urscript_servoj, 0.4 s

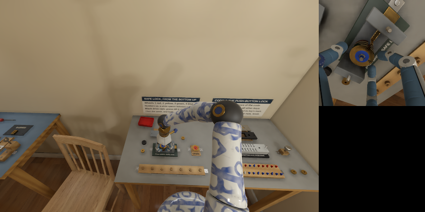R joints 16 53 47 105 -53 47 -128, 497 143 56, 0 -1 -100, -99 -11 0, 50, tips 0 -58 147, 18 10 147, -18 10 146. Torso joints 570. Base. Camera 25 154 805, 77 3 -64, 4 -100 0
servoj([0.2832, 0.9275, 0.8147, 1.8281, -0.9282, 0.8234, -2.2329])
rq_move(165)
set_thumb([0.000, -0.058, 0.147])
set_index([0.018, 0.010, 0.147])
set_middle([-0.018, 0.010, 0.146])
set_torso([0.570])
set_base([0.000, 0.000, 0.0000])

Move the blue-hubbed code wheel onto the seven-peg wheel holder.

rq_move(193)
set_thumb([0.000, -0.048, 0.147])
set_index([0.009, 0.006, 0.146])
set_middle([-0.012, 0.007, 0.147])
set_base([0.000, 0.000, -0.0003])
